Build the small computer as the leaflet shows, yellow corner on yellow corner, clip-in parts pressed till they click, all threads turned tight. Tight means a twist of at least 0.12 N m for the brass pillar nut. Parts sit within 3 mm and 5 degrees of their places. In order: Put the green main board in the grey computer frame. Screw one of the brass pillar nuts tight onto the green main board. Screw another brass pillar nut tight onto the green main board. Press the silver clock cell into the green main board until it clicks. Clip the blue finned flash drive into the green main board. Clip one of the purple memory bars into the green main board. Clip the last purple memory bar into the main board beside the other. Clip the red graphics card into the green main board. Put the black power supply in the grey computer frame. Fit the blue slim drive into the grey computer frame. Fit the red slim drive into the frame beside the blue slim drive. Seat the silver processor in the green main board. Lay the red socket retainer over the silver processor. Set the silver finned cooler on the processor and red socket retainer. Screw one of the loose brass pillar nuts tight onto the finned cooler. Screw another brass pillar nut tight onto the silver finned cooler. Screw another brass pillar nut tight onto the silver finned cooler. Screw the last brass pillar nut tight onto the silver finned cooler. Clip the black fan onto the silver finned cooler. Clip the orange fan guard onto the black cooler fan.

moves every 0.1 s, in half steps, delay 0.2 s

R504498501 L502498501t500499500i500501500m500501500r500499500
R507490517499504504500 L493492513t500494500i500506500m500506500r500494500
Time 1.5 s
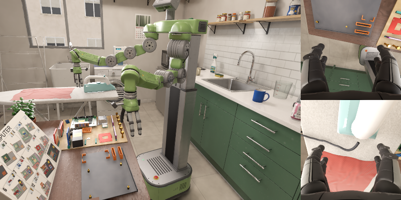C520 R346605635500600500545500411126t518426647i518574647m482574647r482426647e423552632 L478605445500600500455500589126t518574647i518426647m482426647r482574647e522558507

R511478543500508510500 L481480533t500488500i500512500m500512500r500488500
R518466570501512516500 L465478559t500489500i500512500m500512500r500488500
R524458586503516520500 L451482578t500491500i500511500m500511500r500489500e487502532
R531452597504518522500 L443492589t500494500i500511500m500511500r500489500e482518531
R538444604505520524500 L437496593t500495500i500511500m500511500r500489500
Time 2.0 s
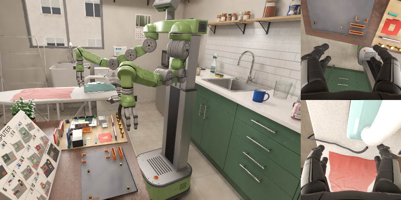C520 R349599647490599501538505407126t518426647i518575646m482574647r482426647e428560638 L471601456500600499455501589105t518561647i518440647m482440647r482560647e521557512

R551434611507522525500 L436500595t500495500i500511500m500511500r500489500
R563428615508524526500i500495502 L438500596t500493500i500511500m500511500r500489500e480500530
R574422616510524527500i500493503 L438500596t500492500i500511500m500511500r500489500
R585416614510524527500i500491504e524516528 L438498596t500492500i500512500m500512500r500488500e472506524
R584422598511522525500i500491504e520514527 L443498585t500491500i500512500m500512500r500488500e472504522
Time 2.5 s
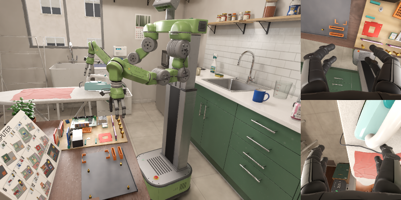C520 R361582675467594511515517403126t518426647i518579645m482574647r482426647e439571649 L454601480501600499455501589079t518551647i518456647m482456647r482544647e517558521

R573432573509518521500i500498501 L452500569t500491500i500512500m500512500r500488500
R566442555510516517500i500501499 L462504556t500491500i500512500m500512500r500488500
R571438552511516515500i500503499 L462506556t500490500i500511500m500511500r500489500
R589424557513520519500 L453508572t500488500i500506500m500506500r500494500
R608412559514524522500 L443512585t500488500i500504500m500504500r500496500
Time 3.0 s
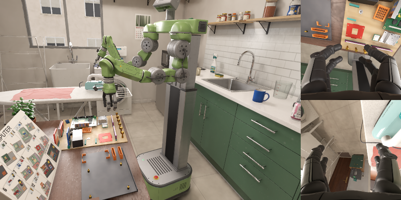C520 R380564695453584526494526404126t518426647i518572647m482574647r482426647e449573657 L441602499501600499455501589048t518537647i518473647m482473647r482527647e511558526

R614408553515524523500 L439516594t500497499i500504499m500504499r500496499
R611412541515522521500 L437522593t500490497i500518494m500518494r500482494
R603418528514520518500 L439528591t500496500i500501500m500501500r500499500
R593424518514520515500 L441534588t500491498i500510497m500510497r500490497
R583432511513516512500 L442540587t500499502i500491503m500491503r500509503
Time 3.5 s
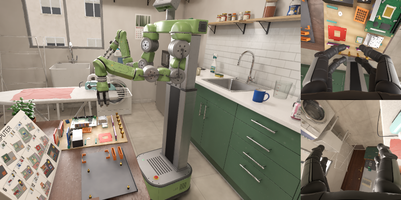C520 R407542708444570545470534411126t518426647i518574647m482574647r482426647e464569660 L425607522501600499455501589021t518523645i518486644m482486644r482514644e500556533

R568446505510512510500 L442546584t500500501
R540470502506508505500 L444554580i500492502m500492502r500508502
L450564575
L461572561
L471574543
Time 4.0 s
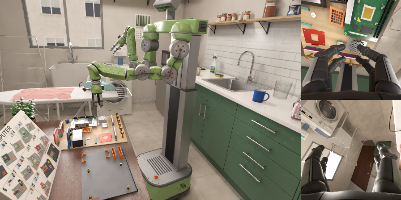C520 R420531710444562556460538417126t518426647i518574647m482574647r482426647e471566659 L410620544502600500455501589028t518522647i518478647m482478647r482522647e486556542

L485566521
L495552506
L501528498
hold
hold
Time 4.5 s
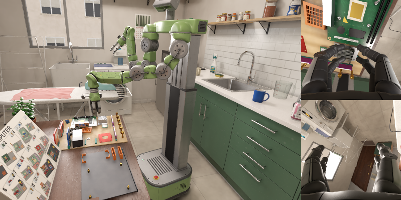C520 R420531710445562556460539417126t518426647i518574647m482574647r482426647e471566659 L406635550501600500455501589029t518522647i518477647m482477647r482523647e481559545

hold
hold
hold
R504496498 L504498498
R507494497
hold
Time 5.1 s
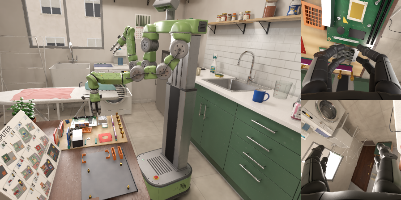C520 R420531710445562556460539417126t518426647i518574647m482574647r482426647e471566659 L406635550500600500455500589029t518522647i518477647m482477647r482523647e482559545

L503496500
hold
hold
B503504497
B509514491
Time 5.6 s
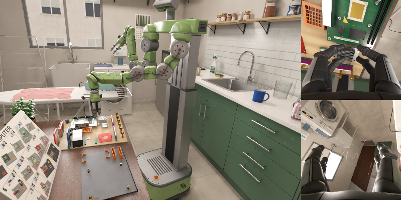C520 R420531710445562556460539417126t518426647i518574647m482574647r482426647e471565659 L406635550500600500455500589029t518522647i518477647m482477647r482523647e482559545

B516526483
B524537476
B530546471
B534552468
B535553466
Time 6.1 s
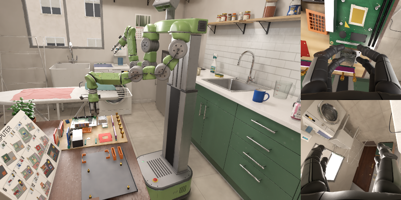C520 R425531703448562558455538419126t518426647i518574647m482574647r482426647e474565646 L402634544500600499460501592029t518522647i518477647m482477647r482523647e477559531

B533551467
B530546470
B524537476
B517526483
B509514491
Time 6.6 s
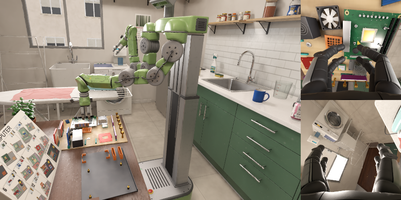C520 R434530683455562564446539425126t518426647i518574647m482574647r482426647e476565624 L393635529500600500471500596029t518522647i518477647m482477647r482523647e466559510

hold
hold
hold
hold
hold
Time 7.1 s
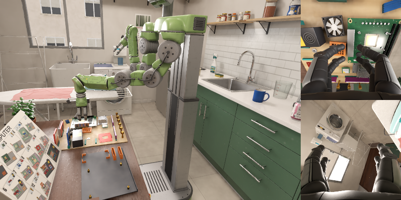C520 R436531680456562565445539426126t518426647i518574647m482574647r482426647e476565621 L391634526500600500473500596029t518522647i518477647m482477647r482523647e465559507

hold
hold
hold
hold
L507514499
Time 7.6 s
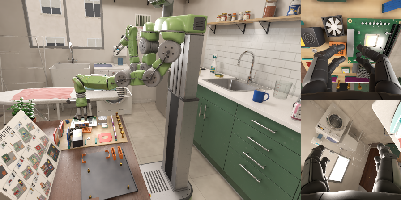C520 R435531680456562565445539426126t518426647i518574647m482574647r482426647e476565621 L391635526500600500473500596029t518522647i518477647m482477647r482523647e465559507

L509532495
L508542493
L504536495
L503526499
L503518499
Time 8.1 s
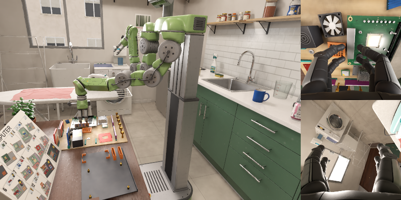C520 R435531681456562565445539426126t518426647i518574647m482574647r482426647e476565621 L392640526500600500473500596029t518522647i518477647m482477647r482523647e465561507

L502508501
hold
hold
hold
Lt500497500i500503500m500503500r500497500
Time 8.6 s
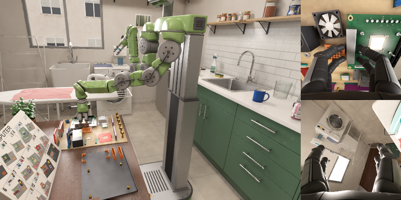C520 R435531681456562565445539426126t518426647i518574647m482574647r482426647e476565621 L392645526500600500473500596029t518522647i518477647m482477647r482523647e464562507

Lt500491500i500508500m500508500r500492500
Lt500496499i500505499m500505499r500495499
Lt500486494i500521492m500521492r500479492
Lt500500499i500501500m500501500r500497500
Lt500488496i500517494m500516494r500484494
Lt500476488i500533482m500533482r500467482
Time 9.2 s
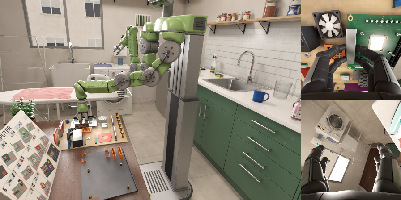C520 R435531681456562565445539426126t518426647i518574647m482574647r482426647e476565621 L392645526500600500473500596016t518516646i518484646m482484646r482516646e464562507

Lt500466480i500545468m500545468r500455468
Lm500544469
Li500544469r500457469
Lr500457470
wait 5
L503494499
hold
hold
hold
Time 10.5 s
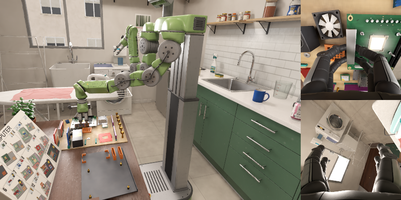C520 R435531681456562565445539426126t518426647i518574647m482574647r482426647e476565621 L392645526500600500473500596014t518514645i518485646m482485645r482515645e464562507

L504480497
L504462495
L511446481
L523444460
L538450432500498500500
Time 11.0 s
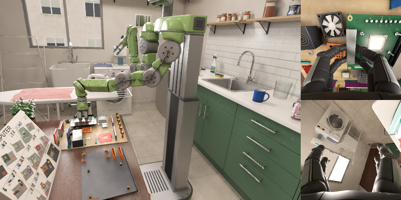C520 R435531681456562565445539426126t518426647i518574647m482574647r482426647e476565621 L392638525500600499473501596014t518515645i518485645m482485645r482515645e466561506

L551466409
L559478397e562528452
L558486395501498498500
L558488395
L558490395
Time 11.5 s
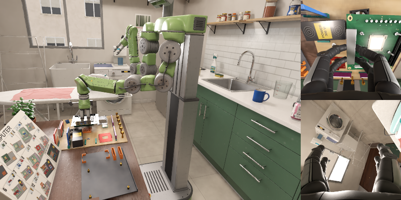C520 R435531680456562565445539426126t518426647i518574647m482574647r482426647e476565621 L403631506499600499472500596014t518515645i518485645m482485645r482515645e478565497

L557492396
L558494395500498500500
L558494395
L558496395501498498500
L558498395e533512476
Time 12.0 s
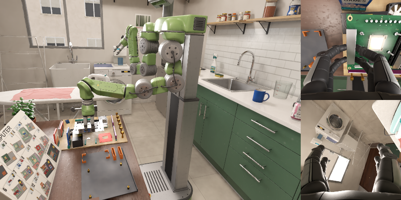C520 R435531681456562565445539426126t518426647i518574647m482574647r482426647e476565621 L419629476499600499470500595014t518515645i518485645m482485645r482515645e496569487

L558498395500498500500e531514477
Re499500497 L557498396e528512478
L557498396500498500500
L560500396
L558498395
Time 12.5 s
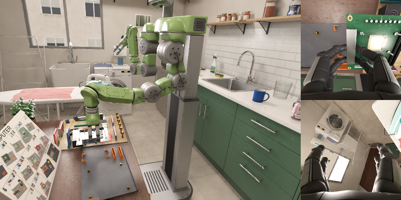C520 R435531680456562565445538426126t518426647i518574647m482574647r482426647e476565621 L431629452499600500469500595014t518515645i518485645m482485645r482515645e502572482

L557498396t500468481i500543470m500543471r500456469
L556498398500498500500
L557498396
R503498499 L555496396
L557500396500498500500
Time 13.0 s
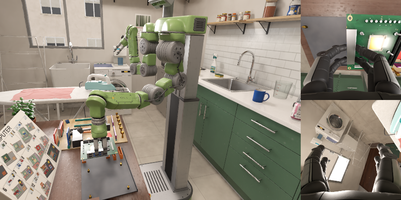C520 R435531680456562565445539426126t518426647i518574647m482574647r482426647e476565621 L447629423500600500468500595014t518515645i518485645m482485645r482515645e506572473

L556502398
L553506406
L547510414
L535516435497498501500
L524520458
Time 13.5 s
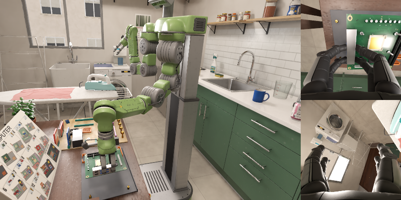C520 R435531680456562565445539426126t518426647i518574647m482574647r482426647e476565621 L460631400500600501467499594014t518515645i518485645m482485645r482515645e505571463

L513514482
L504504495
hold
hold
hold
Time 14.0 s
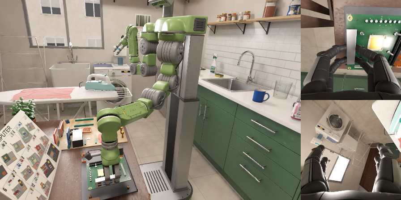C520 R435530680456562565445539426126t518426647i518574647m482574647r482426647e476565621 L464634392500600499466501594014t518515645i518485645m482485645r482515646e505572457

hold
L499498502502500501500
hold
hold
L501496503
hold
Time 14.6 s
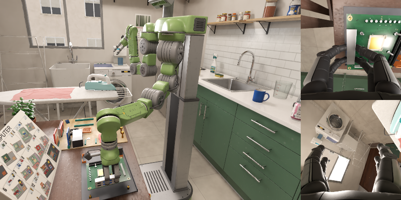C520 R435530680456562565445539426126t518426647i518574647m482574647r482426647e476565621 L464635392500600500466500594014t518515645i518485645m482485645r482515646e505572457

hold
L504510497507500503500
L503520495513502506500
L502524496
L501516498503500504500
